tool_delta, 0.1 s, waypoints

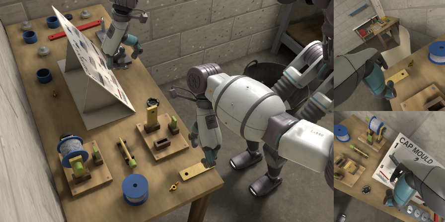R -107 737 843, 38 90 20, -80 43 -41, 15, tips 24 33 134, 26 83 135, 9 54 93. L 134 855 541, -11 99 -4, -38 -1 93, 27, tips 24 -25 133, 25 -91 135, 9 -54 92. Base. Camera 933, 3 76 64, 100 -3 0

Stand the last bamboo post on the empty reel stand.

R501499500500500500499t500500500i500499500m500500500 L491491505502491493500t500500500i500500500m500500499 B500500500
